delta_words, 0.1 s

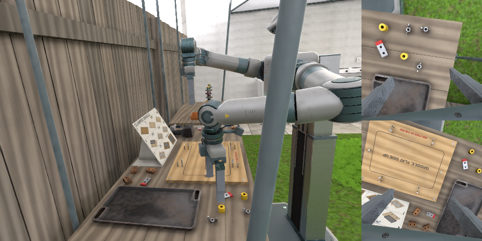R 40 197 1088, 0 100 0, -3 0 -100, 128. L 84 423 661, 1 100 5, 11 5 -99, 128. Base. Camera 1372, -2 27 96, 100 8 0

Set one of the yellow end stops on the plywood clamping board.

R right 0 tipaway 0 L left 5 down 6 near 8 tipnear 1
